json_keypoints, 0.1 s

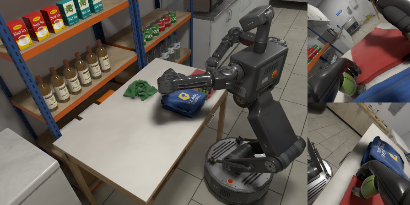R 248 126 838, 3 -8 -100, -34 94 -8, 31, tips 15 23 125, 21 70 125, 4 68 125, -12 70 122, -28 72 109. L 439 189 838, 6 -13 -99, -33 93 -15, 31, tips 15 -24 124, 21 -69 125, 4 -70 125, -12 -71 121, -28 -72 110. Base. Camera -631 1085 1872, 66 -40 -64, -58 -81 -10
{"right": {"points": [245.0, 135.2, 957.1, 256.9, 101.8, 839.6, 239.7, 149.8, 835.4], "thumb": [14.8, 22.9, 124.7], "index": [21.0, 69.9, 125.4], "middle": [4.1, 68.5, 125.0], "ring": [-12.3, 70.2, 121.7], "little": [-27.6, 72.0, 109.3]}, "left": {"points": [431.7, 205.3, 956.9, 431.0, 213.0, 834.5, 447.9, 165.8, 842.0], "thumb": [15.1, -24.1, 124.2], "index": [21.0, -69.5, 125.4], "middle": [4.1, -70.1, 124.8], "ring": [-12.5, -70.6, 121.4], "little": [-27.6, -71.9, 109.5]}, "base": [0.0, 0.0, 0.000]}

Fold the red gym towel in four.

{"right": {"points": [245.3, 134.4, 953.1, 255.7, 104.6, 835.5, 241.9, 143.1, 831.8], "thumb": [14.9, 29.8, 124.6], "index": [21.0, 64.9, 125.4], "middle": [4.1, 64.5, 126.0], "ring": [-12.3, 65.2, 121.7], "little": [-27.6, 67.0, 109.3]}, "left": {"points": [431.9, 205.0, 952.8, 432.6, 208.4, 830.9, 446.8, 168.6, 837.4], "thumb": [15.1, -28.1, 124.2], "index": [21.0, -64.5, 125.4], "middle": [4.1, -65.6, 124.8], "ring": [-12.5, -65.6, 121.3], "little": [-27.6, -66.9, 109.5]}, "base": [0.1, 0.0, 0.000]}
